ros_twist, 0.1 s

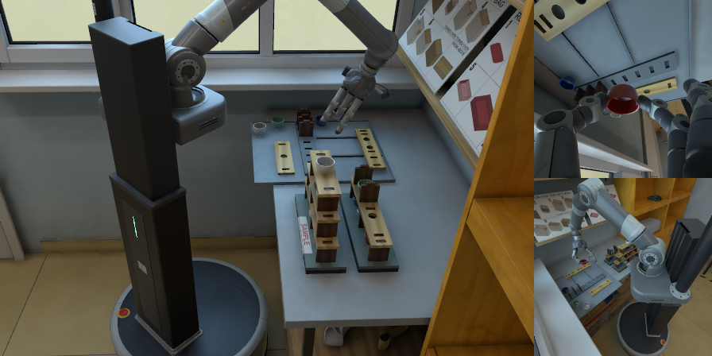R 557 -213 195, -12 38 -92, -95 -33 -2, 39, tips 0 -33 176, 30 95 176, 0 30 178, -30 97 175. Base. Camera -738 -1117 1015, 59 57 -58, 70 -71 1

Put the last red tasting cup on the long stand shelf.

twist: {linear: {x: -0.224, y: -0.137, z: 0.075}, angular: {x: -0.02, y: 0.00, z: 0.88}}
gripper: {position: 0.025}
thumb: {thumb_x: 0.000, thumb_y: 0.000, thumb_z: 0.000}
index: {index_x: 0.000, index_y: 0.000, index_z: 0.000}
middle: {middle_x: 0.000, middle_y: 0.000, middle_z: 0.000}
ring: {ring_x: 0.000, ring_y: -0.010, ring_z: 0.007}
cmd_vel: {linear: {x: 0.000, y: 0.000}, angular: {z: 0.00}}
